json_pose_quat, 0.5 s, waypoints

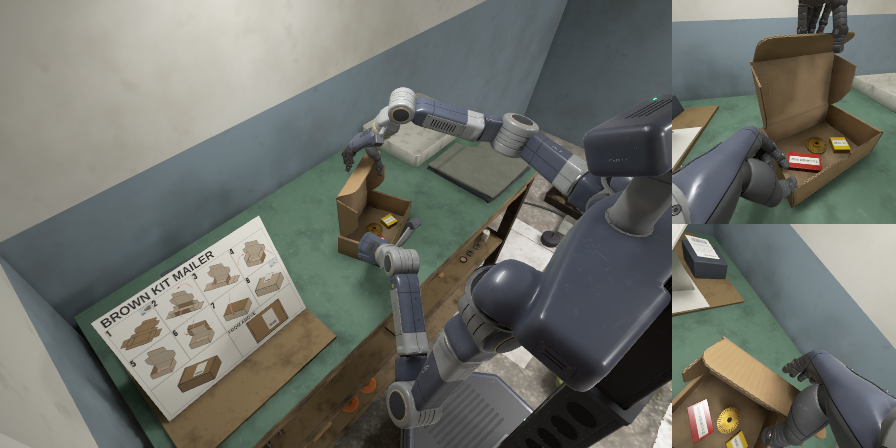R 647 23 1071, -11 -7 -99, 88 46 -13, 83, tips 15 -1 125, 21 97 127, 4 98 125, -12 97 122, -28 97 106. L 484 91 921, 20 -52 -83, -95 -29 -5, 5, tips 16 -32 124, 15 -61 125, 6 -43 75, -10 -40 66, -22 -39 59. Base. Camera -34 639 1840, 54 -40 -74, -61 -79 -1
{"right": {"position": [0.647, 0.023, 1.071], "rotation": [0.032, -0.514, -0.855, 0.057], "gripper": 0.083, "thumb": [0.015, -0.001, 0.125], "index": [0.021, 0.097, 0.127], "middle": [0.004, 0.098, 0.125], "ring": [-0.012, 0.097, 0.122], "little": [-0.028, 0.097, 0.106]}, "left": {"position": [0.484, 0.091, 0.921], "rotation": [0.156, 0.765, -0.573, 0.249], "gripper": 0.005, "thumb": [0.016, -0.032, 0.124], "index": [0.015, -0.061, 0.125], "middle": [0.006, -0.043, 0.075], "ring": [-0.010, -0.040, 0.066], "little": [-0.022, -0.039, 0.059]}, "base": [0.000, 0.000, 0.000]}

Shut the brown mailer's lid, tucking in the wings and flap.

{"right": {"position": [0.583, -0.011, 1.052], "rotation": [0.057, -0.513, -0.851, 0.098], "gripper": 0.077, "thumb": [0.015, 0.008, 0.126], "index": [0.021, 0.099, 0.127], "middle": [0.004, 0.095, 0.125], "ring": [-0.012, 0.095, 0.122], "little": [-0.028, 0.096, 0.106]}, "left": {"position": [0.483, 0.090, 0.911], "rotation": [0.155, 0.766, -0.573, 0.247], "thumb": [0.013, -0.032, 0.124], "index": [0.015, -0.062, 0.126], "little": [-0.021, -0.039, 0.059]}}
